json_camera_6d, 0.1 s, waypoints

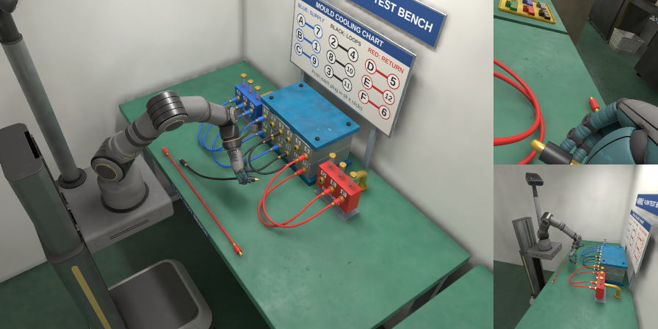R 2 44 1452, 38 63 68, -12 76 -64, 11, tips 14 28 104, 20 53 105, 5 51 105. Base. Camera 1190, 0 -69 -72
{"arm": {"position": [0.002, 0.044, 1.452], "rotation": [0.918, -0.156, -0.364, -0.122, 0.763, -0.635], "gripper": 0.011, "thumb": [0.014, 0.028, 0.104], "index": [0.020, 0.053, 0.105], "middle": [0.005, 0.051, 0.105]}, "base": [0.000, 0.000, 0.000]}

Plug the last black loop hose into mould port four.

{"arm": {"position": [0.044, 0.030, 1.441], "rotation": [0.930, -0.265, -0.256, 0.060, 0.793, -0.606], "gripper": 0.000, "thumb": [0.016, 0.045, 0.098], "index": [0.019, 0.043, 0.102], "middle": [0.005, 0.045, 0.102]}, "base": [0.000, -0.001, 0.000]}
